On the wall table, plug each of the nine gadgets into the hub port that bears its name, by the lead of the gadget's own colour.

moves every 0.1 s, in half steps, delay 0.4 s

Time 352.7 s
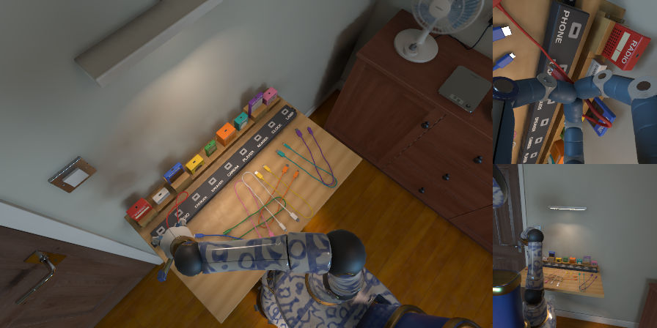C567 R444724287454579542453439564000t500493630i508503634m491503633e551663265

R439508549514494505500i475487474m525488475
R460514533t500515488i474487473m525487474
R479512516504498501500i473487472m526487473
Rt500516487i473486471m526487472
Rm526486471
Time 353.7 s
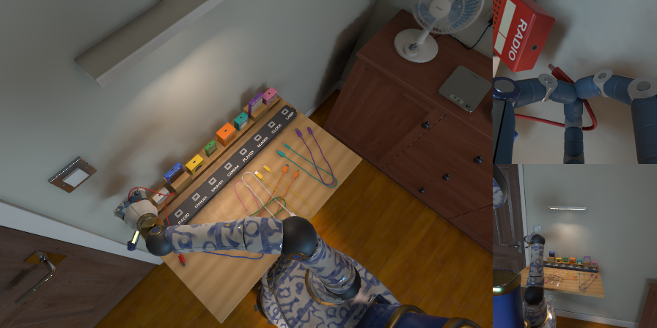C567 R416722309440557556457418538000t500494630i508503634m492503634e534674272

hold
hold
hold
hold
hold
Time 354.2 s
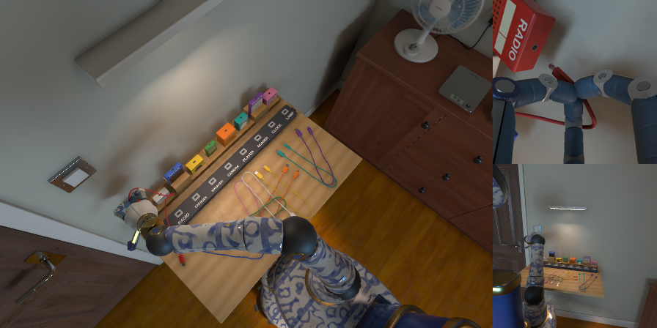C567 R416722309440557556457418538000t500494630i508503634m492503634e534674272

hold
hold
R501510490
R501520482499500499500
R501524484
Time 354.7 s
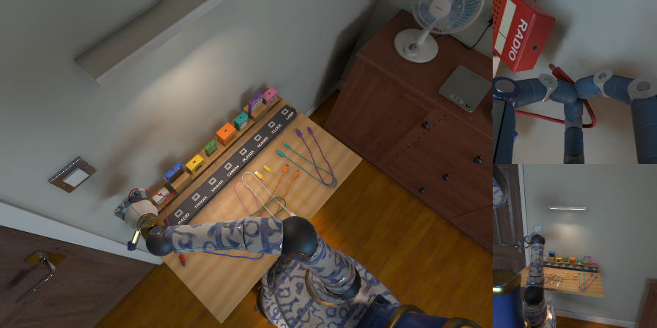C567 R416722309440557556457418538000t500494630i508503634m492503634e534674272

R500522494
R500516503
R499508507
R499504510
R499502510
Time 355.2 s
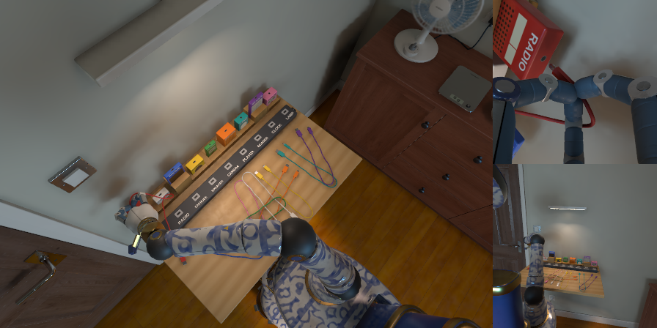C567 R416726306441558556457419539000t500494630i508503634m492503634e533674272

R499504507
R499504507
R499506504
R499506501
R501510499
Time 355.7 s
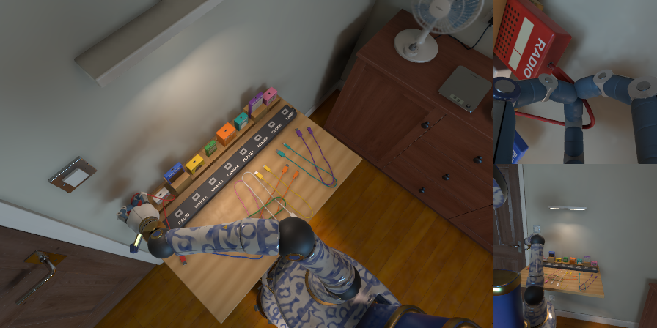C567 R416728308441558556457419539000t500494630i508503634m492503634e532674272

R501510499
R500510500
hold
hold
hold
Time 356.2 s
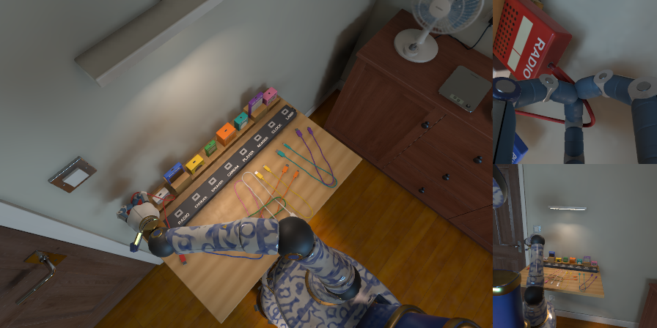C567 R416729308441558556457418539000t500494630i508504634m492504634e532674272

hold
hold
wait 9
R497510500
R496516499
hold
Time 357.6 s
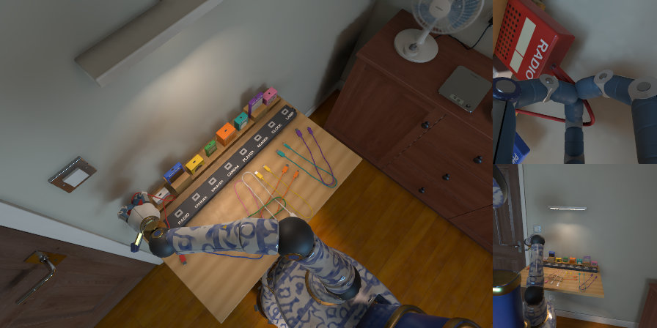C567 R416730308441558556457418539000t500495630i508504634m492504634e532675272

hold
hold
hold
hold
hold
hold
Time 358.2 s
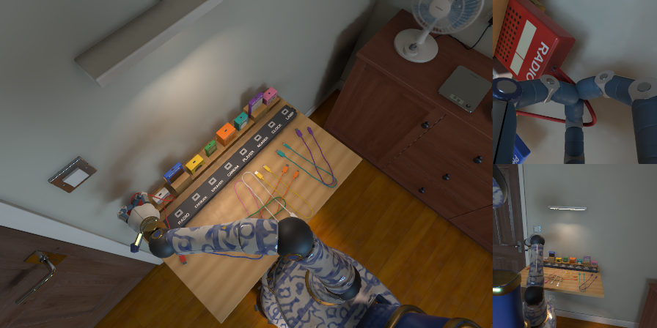C567 R416730308440557556457418538000t500495630i508505634m491504634e532675272

hold
hold
hold
hold
hold
Rm529486469
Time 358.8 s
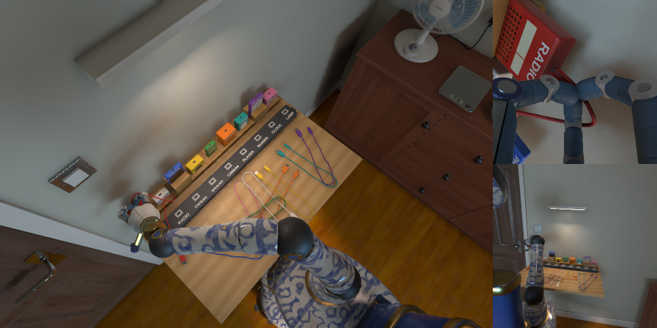C567 R416730308441558556457418538000t500496630i508505634m491503634e532675272

hold
R497514500
R496518499
R496520499i473482470
hold
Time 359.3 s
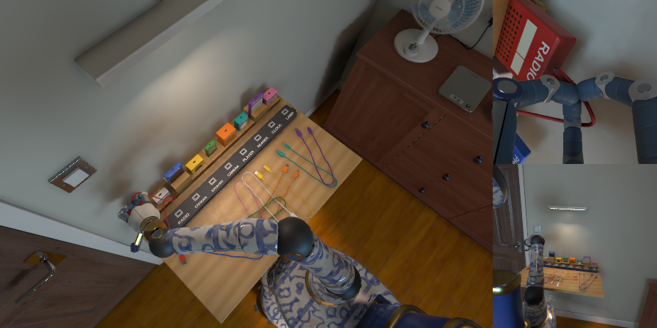C567 R416730308441558556457418538000t500496630i507506634m490502635e532675272

hold
R494522497t500515487
R493524496
R493526496
Rm530485468
hold
Ri472481469
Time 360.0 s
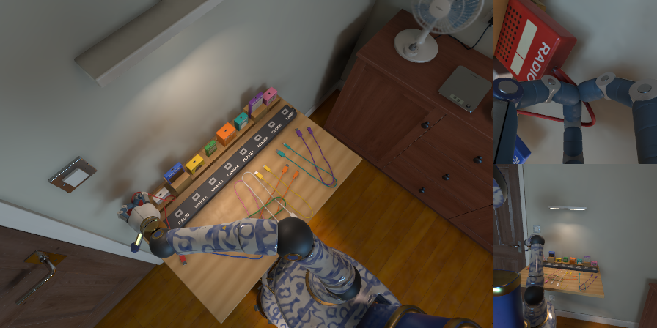C567 R416731308440557557458418538000t500497630i507507634m490503635e531675272

R493520499497500500500
R493522499
R493526499
hold
hold
hold
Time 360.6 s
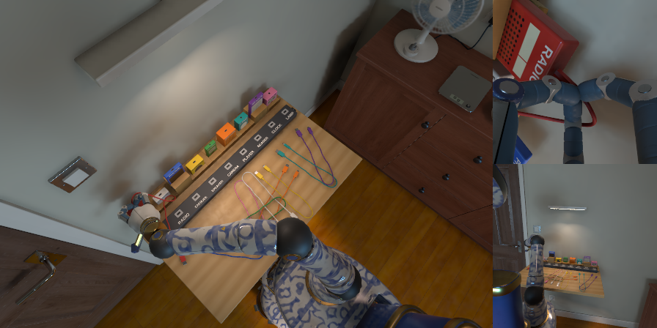C567 R415731308440557557458418538000t500497630i507507634m490503635e531675272

R493526502
R493526504
hold
R493528504
R490528502
R490528499
R493528496
R496528493
R494526497
R493526502
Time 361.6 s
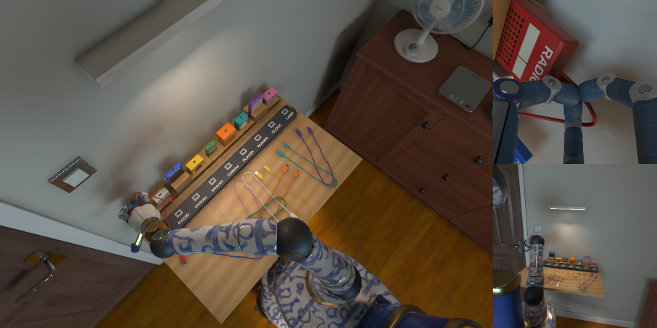C567 R415731308440556557458417538000t500497630i507507634m490504635e531676272

R492526503
hold
R493526502
hold
hold
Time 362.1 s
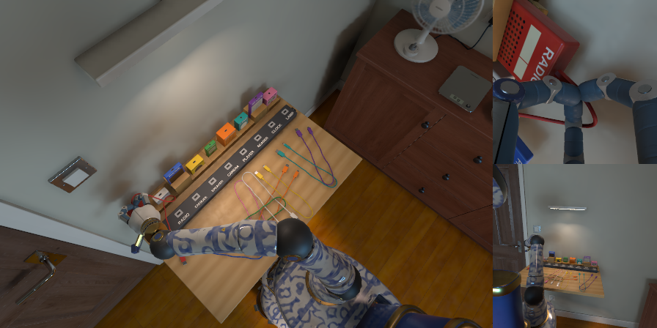C567 R415732308440556557458417538000t500497630i507507634m490504635e531675272

R496518502
R496510502
R497502500t500515486
R500496500e503500508
R500496500m530485467
Ri472481468
R500498497
Rm531486466
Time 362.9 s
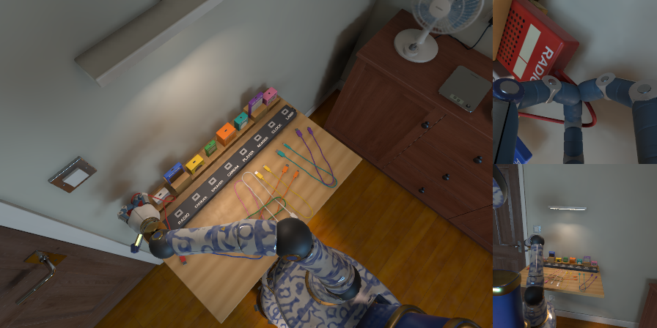C567 R415731308441557556457418539000t500497630i507507634m490503635e531675273

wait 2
R500502500t500513487i475483472m527488471
R500504500t500500496i490492487m513496485
Rt500483502i510504497m493507495
R503502497t500479502i518509499m485512497
R517490485t500478504i521511500m483514499
R536474468i514508501m487510501
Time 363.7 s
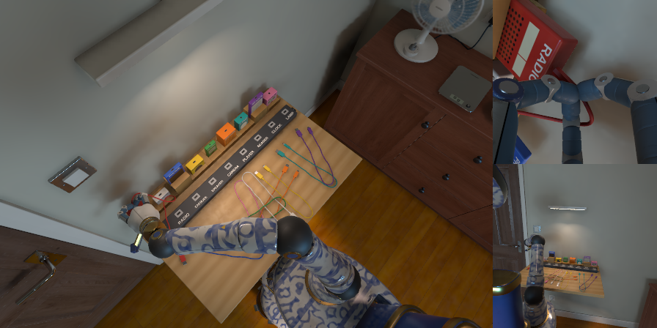C567 R415731308440558556457418539000t500496631i506506634m490501636e532675273

R558464448t500495500i505503500m495505500
R574460432m500501501
R583462422
R586466422
R585470423
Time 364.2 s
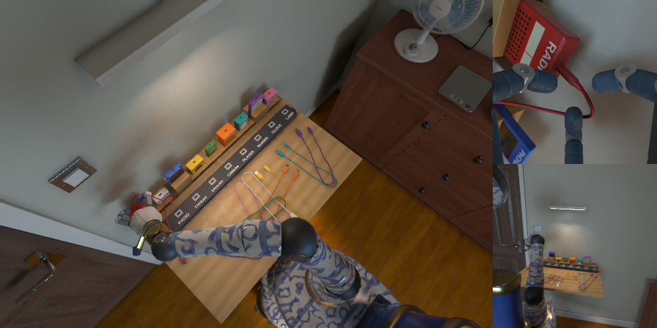C567 R419729305440558556457418539039t500473633i524514632m475513632e535672271

R585474423
R579478429500502497500
R568482438
R550486454
R536490468
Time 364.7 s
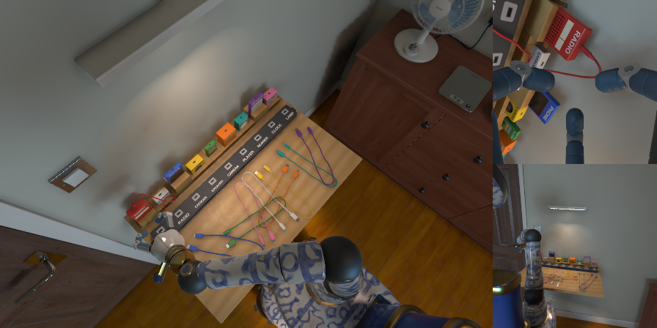C567 R442719283440557556458418539041t500471633i525514632m475514633e559660256

R518496484
R506500494
hold
R500500500
hold
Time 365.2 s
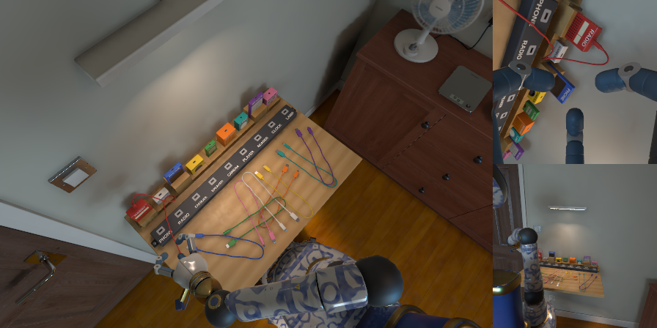C567 R455715271440557556458418539041t500471633i524514632m475514633e570658249

B501507500
B503518500
B506531500
B508540500
B509546499
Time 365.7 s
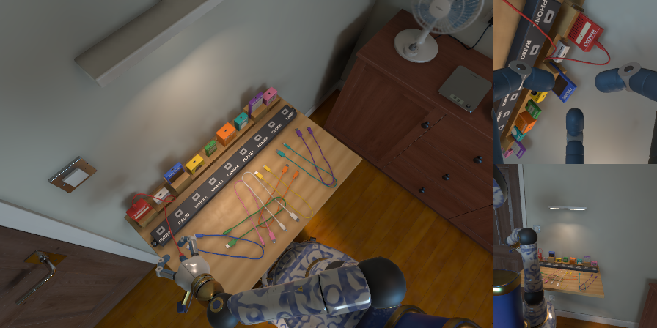C567 R456715270441558556457418539041t500471633i524514632m475514633e570658248

B509548499
B509547500
B507541500
B506532500
B504521500
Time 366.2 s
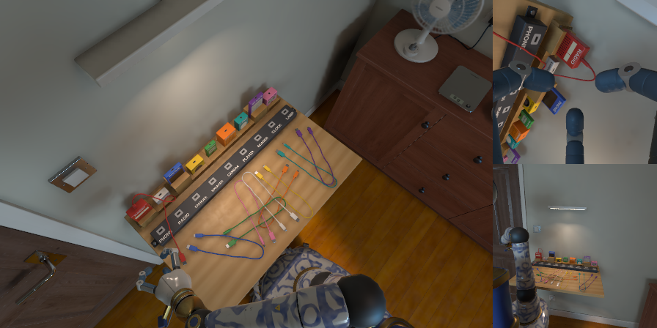C567 R441715259441558556457418539041t500471633i524514632m475514633e553658236

hold
hold
hold
hold
hold
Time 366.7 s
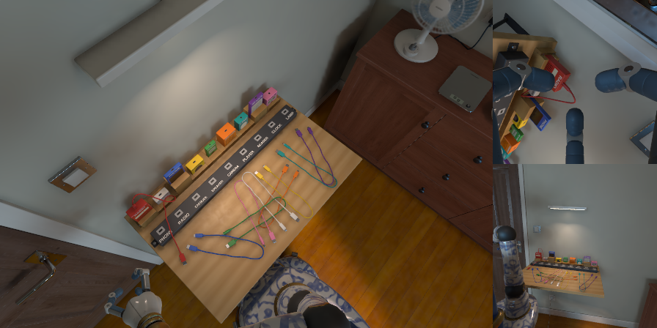C567 R426715248441558556457419539041t500471633i524514632m475514633e541658227

hold
R510514515491500495500
R522532532481500485500
R534546549463502470500
R537554557448504456500
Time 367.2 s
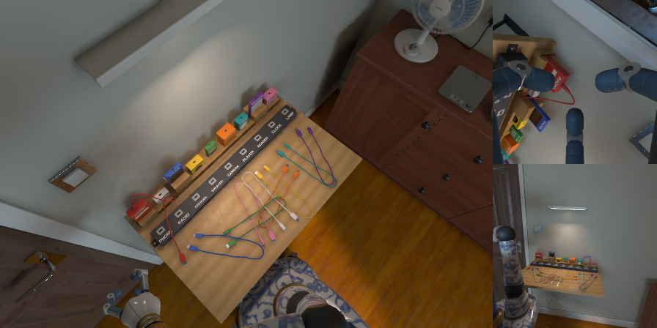C567 R427715248441558556457418539041t500471633i524514632m475514633e541658227

R534556557438504449500
R530558553434504445500
R527558550434504442500
R527560550434504439500
R527566550435506438500
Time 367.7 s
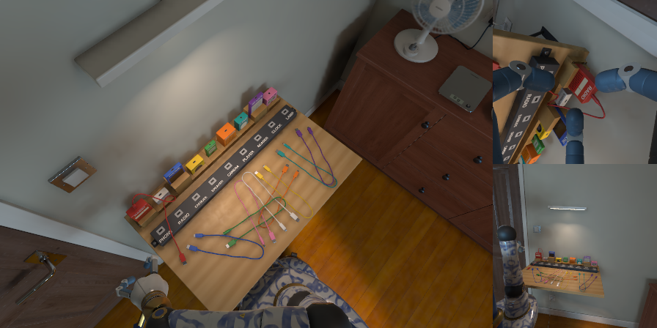C567 R435726258459584536442446561041t500472633i524514632m475514633e538658232

R527572550439506439500
R525574543448504445500
R522572535458504454500
R515560522474502469500
R509544511485500483500
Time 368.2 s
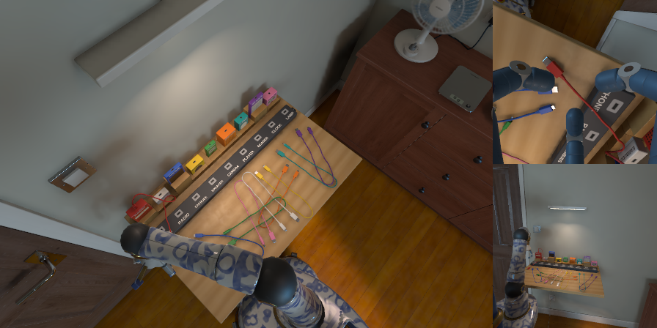C567 R443742270509598481436521574041t500472633i524514632m475514633e511672258

R504524504
hold
R500500500
hold
R498500496500504503500
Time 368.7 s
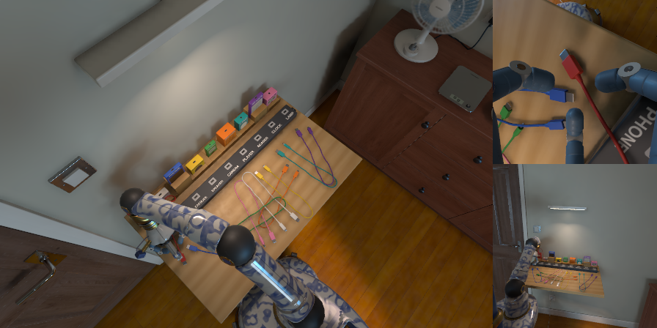C567 R448757275535582455449557564041t500472633i524514632m475514633e498689271

R495504476503520520500
R493510461506534534500
R496518469506526528500
R500524489502512513500
R507518504
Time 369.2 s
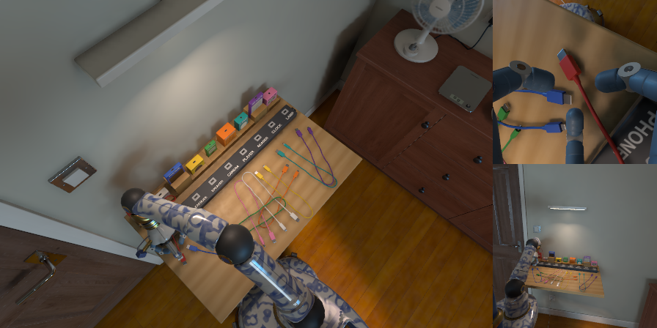C567 R447758275532583454450556566041t500472633i524514632m475514633e501685270

R521506512
R529500516
R531500516
R529496516
R521492512
